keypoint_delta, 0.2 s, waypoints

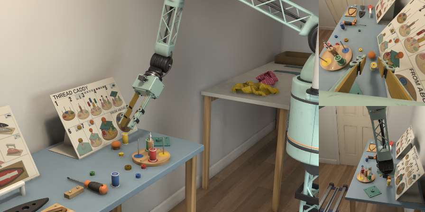R -150 606 1731, -46 72 -51, -73 1 68, 47. Base. Camera 713, 0 29 96, 100 1 0

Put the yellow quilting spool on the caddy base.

R495502506497501503498499504 B500500500
